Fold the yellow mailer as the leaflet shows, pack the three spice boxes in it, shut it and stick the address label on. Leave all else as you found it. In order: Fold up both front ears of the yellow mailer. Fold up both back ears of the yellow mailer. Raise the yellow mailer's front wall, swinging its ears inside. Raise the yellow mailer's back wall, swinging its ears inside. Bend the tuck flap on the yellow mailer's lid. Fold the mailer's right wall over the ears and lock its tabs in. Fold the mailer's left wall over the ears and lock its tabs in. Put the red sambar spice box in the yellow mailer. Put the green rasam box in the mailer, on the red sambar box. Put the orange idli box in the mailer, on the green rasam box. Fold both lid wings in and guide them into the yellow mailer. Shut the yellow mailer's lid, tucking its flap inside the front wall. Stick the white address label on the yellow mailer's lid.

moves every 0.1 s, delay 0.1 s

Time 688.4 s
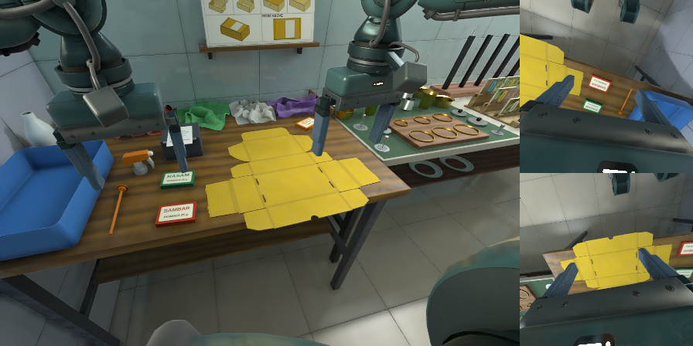C541 R538557332501600501405501468110e599496289 L453558312500600500405500468110e394514267

hold
B500499500
B501495499
B501490499
B502485498
B502481497
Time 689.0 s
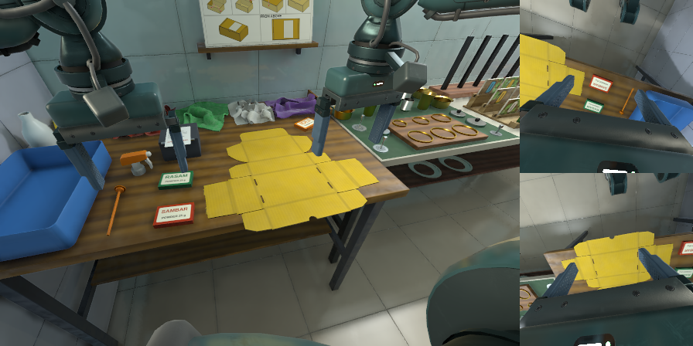C541 R538557332501600501405501468110e599496289 L453558312500600500405500468110e395514267

B503477497
B504473497
B504469496
B504467495
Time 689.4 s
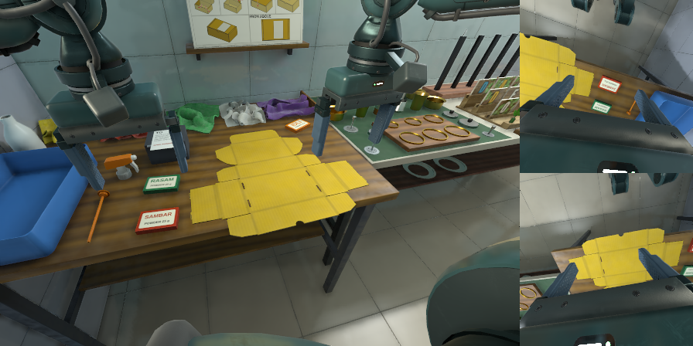C541 R538557332501600501405501468110e599496289 L453558312500600500405500468110e395514267

B505465495
B505463495
B505462495
B505462495
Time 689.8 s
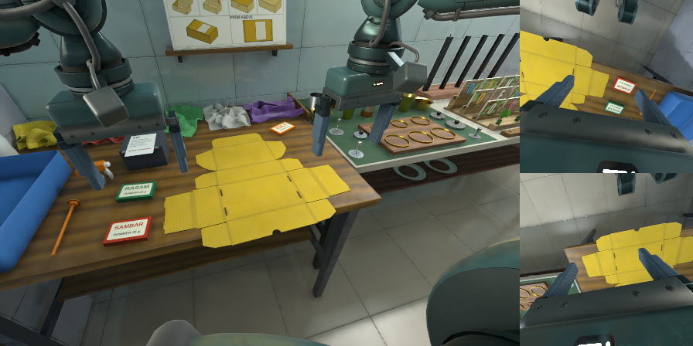C541 R538557332501600501405501468110e599496289 L453558312500600500405500468110e395514267

B505462495
B505463495
B504465495
B504467495
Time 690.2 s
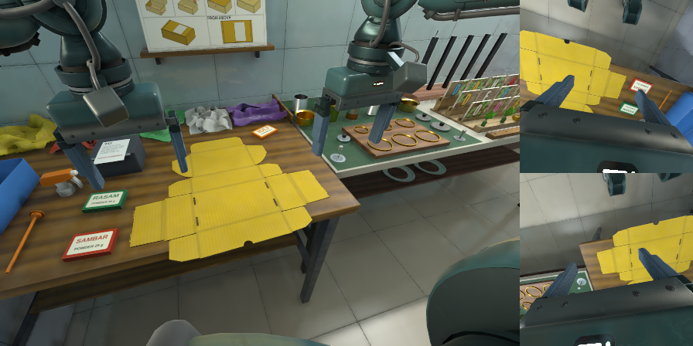C541 R538557332501600501405501468110e599496289 L453558312500600500405500468110e394514267

B504469496
B504473496
B503477497
B502481497
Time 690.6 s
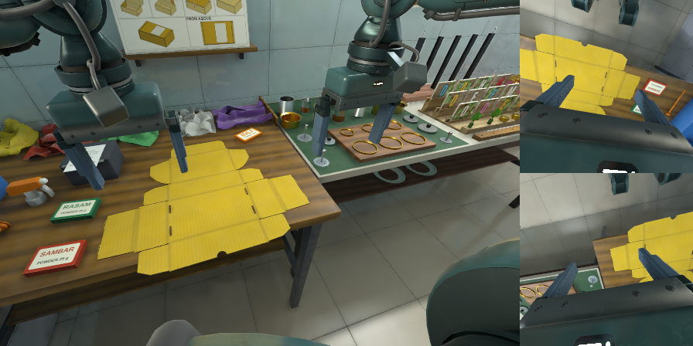C541 R537557332500600501405501468110e599496289 L453558312500600500405500468110e394514267

B502485498
B502490498
B501495499
hold
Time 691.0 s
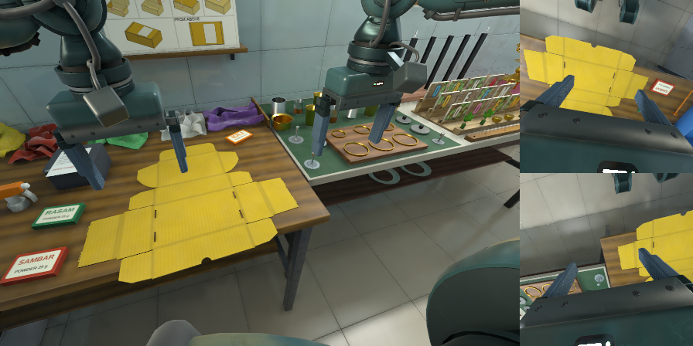C541 R537557332500600501405501468110e599496289 L453558312500600500405500468110e394514267

hold
hold
hold
hold
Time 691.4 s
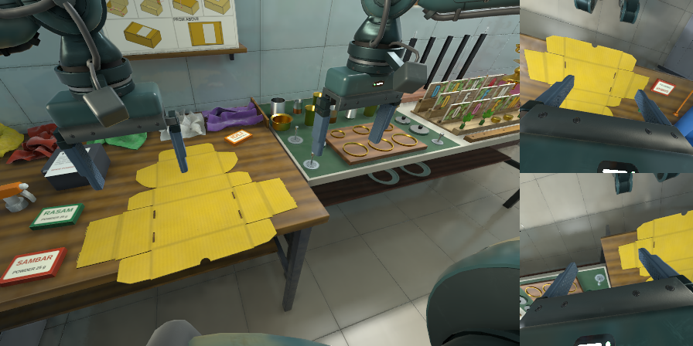C541 R538557332501600501405501468110e599496289 L453558312500600500405500468110e394514267

hold
R501499500
R503498501501501500500
R505497501
R506497501501502500500e503499494
R508496501502502500500e504498492
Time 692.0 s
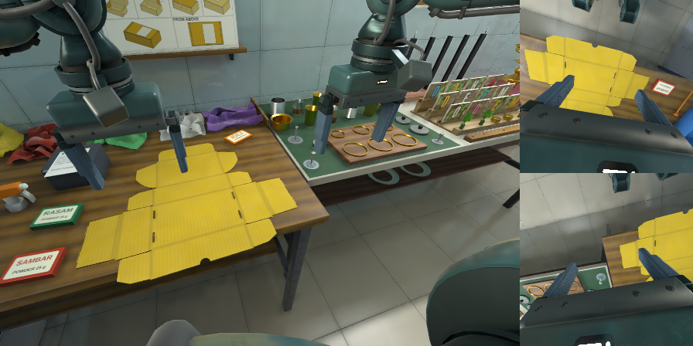C541 R539556332501600502405501469110e600497288 L453558312500600500405500468110e394514267

R509494501502503500500e506498491
R511493501502503501500e507500490
R513493502503504501500e508500488
R514492501503504501500e509501487
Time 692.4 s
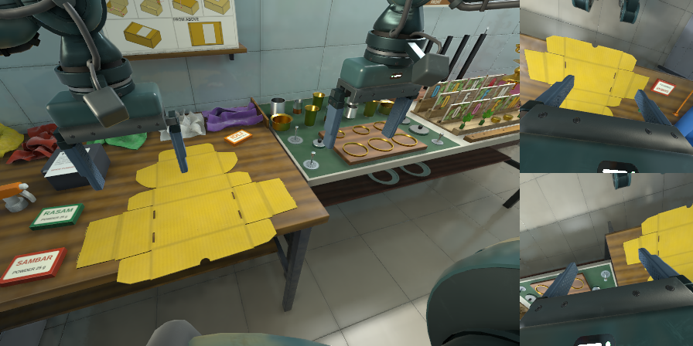C541 R543553333500600505404501473110e602496284 L453558312500600500405500468110e394514267

R515491500503504501500e509501486
R517491500503505501500e510502485
R518491500504505501500e511504484
R518491500504505501500e511505483
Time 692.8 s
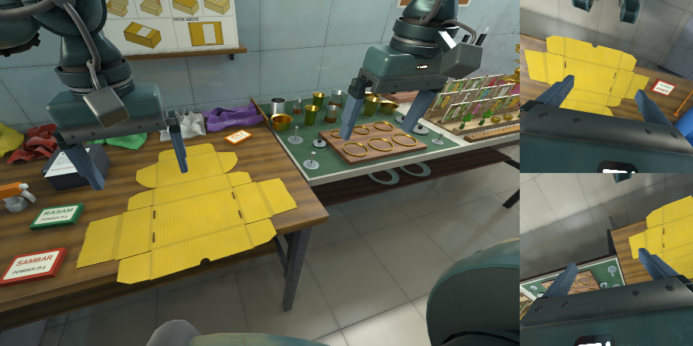C541 R550550333499600510402501480110e606497278 L453558312500600500405500468110e394514267

R519491499504505502500e511506482
R519491498504506503500e512507482
R519492497504506503500e513509482
R519494496503505503500e513511483
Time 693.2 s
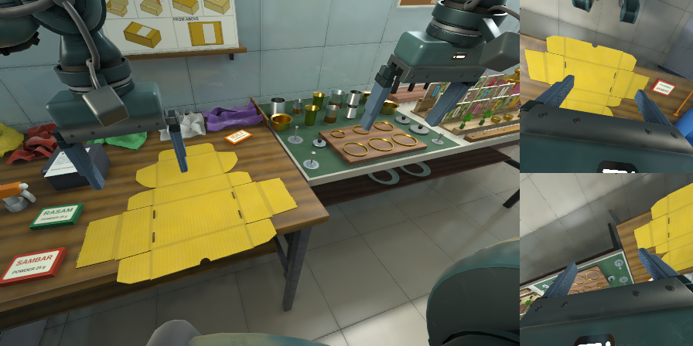C541 R558546332496599516401498488110e612500271 L453558312500600500405500468110e394514267

R518494496503505504500e512513483
R518495496503505504500e512514483
R517496496503505504500e512516484
R515497496503504505500e512518486
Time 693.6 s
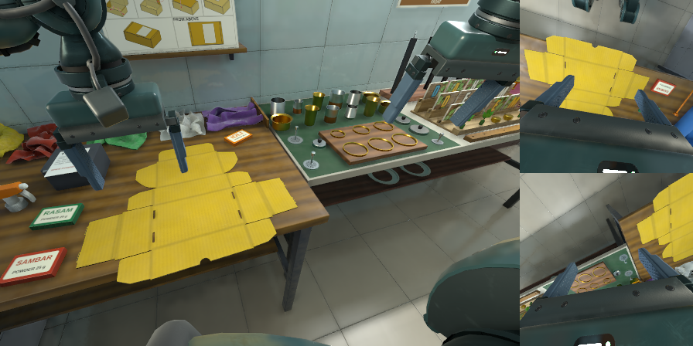C541 R566543330491597521400492495110e617506263 L453558312500600500405500468110e394514267

R513498495503503505500
R512499495503503505500
R509500496503502506500e510523491
R507501497503501506500e510526494
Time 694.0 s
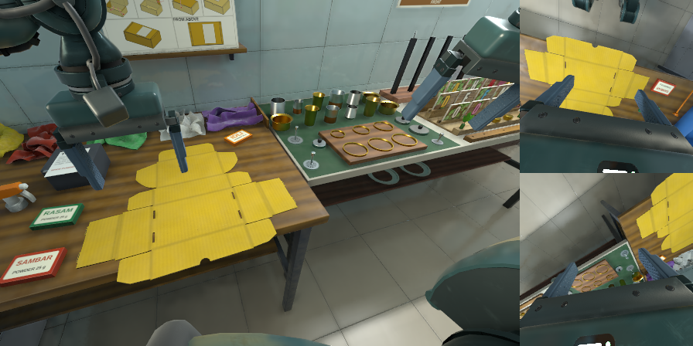C541 R572543328485595526401484499110e622513257 L453558312500600500405500468110e394514267

R505502497503500506500e508525497
R503501497503500505500e507524498
R501501498503499505500e505522501
R499501499503499505500e504522503
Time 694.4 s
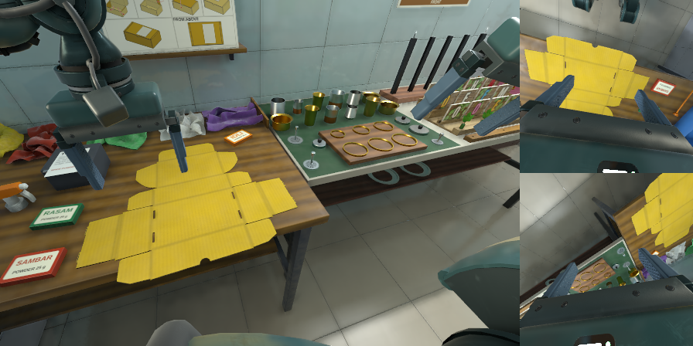C541 R573543327476592531403476498110e626524255 L453558312500600500405500468110e394514267

R497501500503498505500e504524505
R494500500503497504500e503522508
R493499501503496503500e501518511
R491498501504496503500e500516511
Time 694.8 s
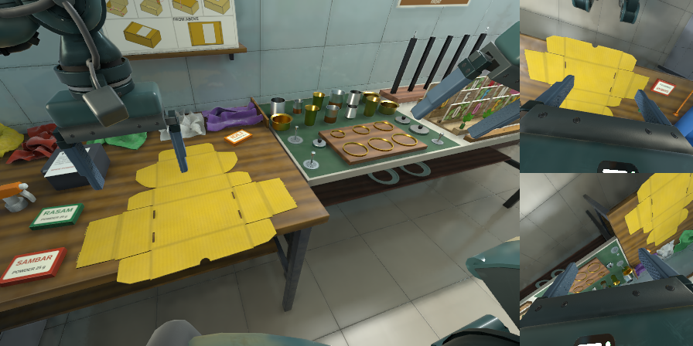C541 R572544327469589534405469494110e627534257 L453558312500600500405500468110e394514267

R490498501504496502500e500517513
R490496501504495502500e500515513
R489495501504495501500e499510514
R488494502504495500500e497508515 Le500500500
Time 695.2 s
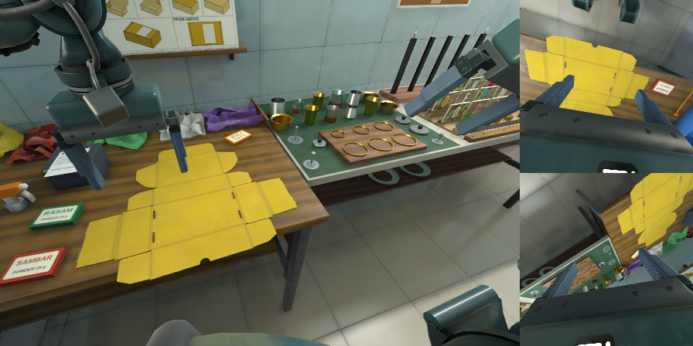C541 R568542328464586537407467485110e627541262 L453558312500600500405500468110e394514267

R486494502504495500500e497505517
R483494503503494499500e495502520 Le500500500
R476494504501492498500e493495528
R466495507498490496500e488485536
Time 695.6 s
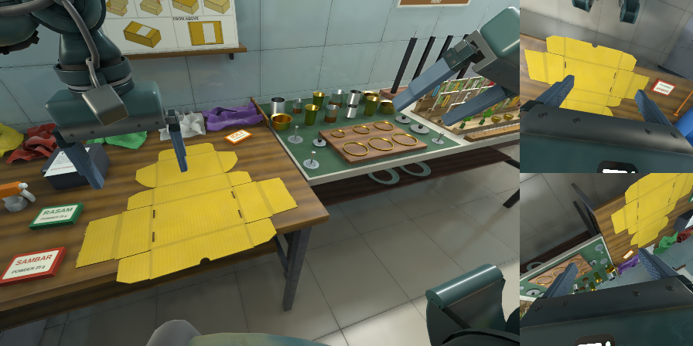C541 R561540329461584538408469476110e626543270 L453558312500600500405500468110e394514267

R460501508495491494500e483479540
R460504507493492493500e480475538
R462507505492493493500e478475535
R464508503492494492500e477475531
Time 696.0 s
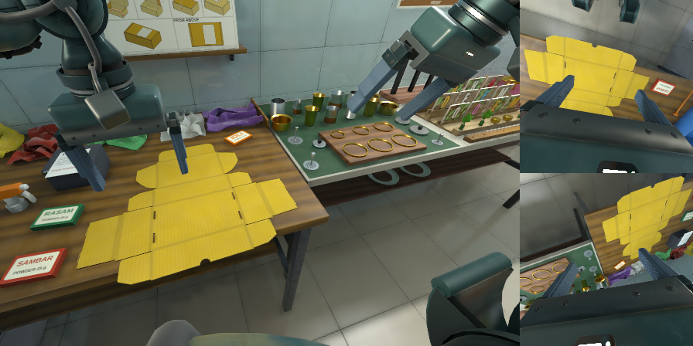C541 R544540332465590526409474466110e619535286 L453559312500600500405500468110e394514267

R466511502492495492500e475477529
R469511501493496492500e475479525
R471512500493496492500e474480523
R473512499494497492500e474481520
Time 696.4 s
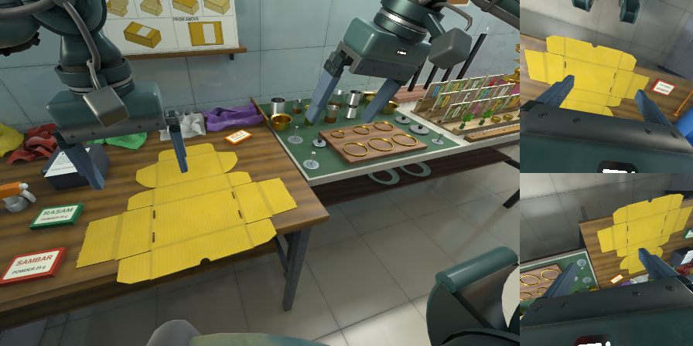C541 R530545333475596513409481462110e608524298 L453558312500600500405500468110e394514267

R476512498495498492500e474483518
R479511498496498492500e475484515
R481511498497498492500e476486513
R483510498498499493500e478488511
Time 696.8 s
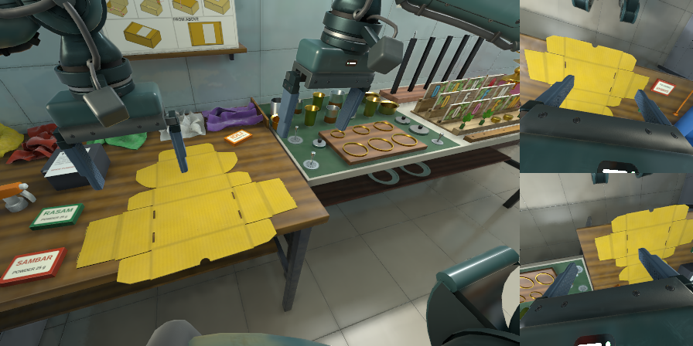C541 R520550332487599505409490460110e597517306 L453558312500600500405500468110e394514267

R486509497498499493500e480489509
R488508497498500494500e481489507
R489507498499500495500
R491506499499500495500
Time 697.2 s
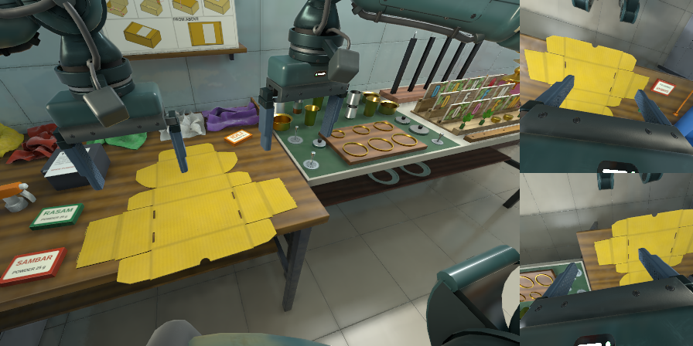C541 R514553331497600502408498460110e588512310 L453558312500600500405500468110e394514267

R493506499499500496500
R494504499499500497500e490494502
R496503499500500498500
hold
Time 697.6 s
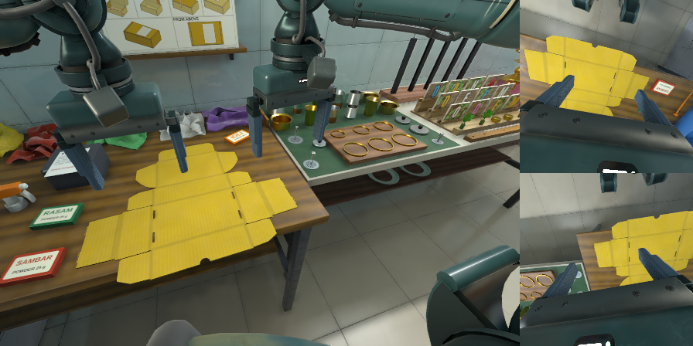C541 R511555331502600501409502460110e583510312 L453558312500600500405500468110e394514267

R499501500500499499500
R500501500
hold
hold
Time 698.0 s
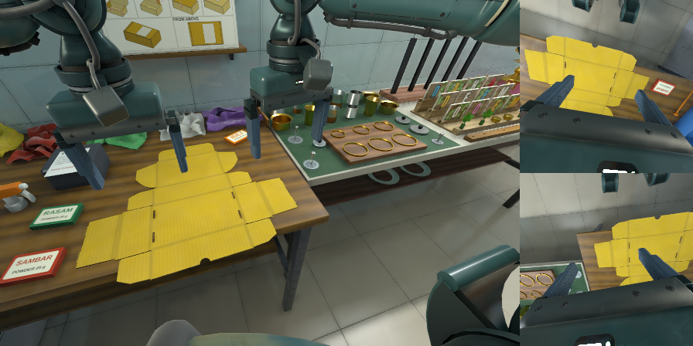C541 R511556331503600501409504459110e581509312 L453558312500600500405500468110e394514267

hold
R500511500500500500460 L494508497500501500460
R500523500500501500460 L487518494500501500460
R500536500500501500460 L479528492500501501460
R500544500500500500460e503515506 L474534490500502501460
